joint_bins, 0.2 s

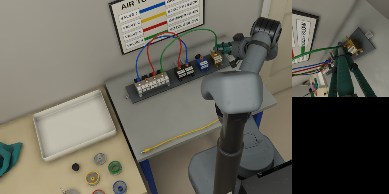R joints 8 42 68 92 75 62 -141, 696 -221 103, 76 34 -55, 9 -90 -43, 15. Torso joints 867. Base. Camera -339 367 1403, 57 -11 -81, -35 -93 -13

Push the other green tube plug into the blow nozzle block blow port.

128 128 131 126 129 128 127 11 128 128 128 128
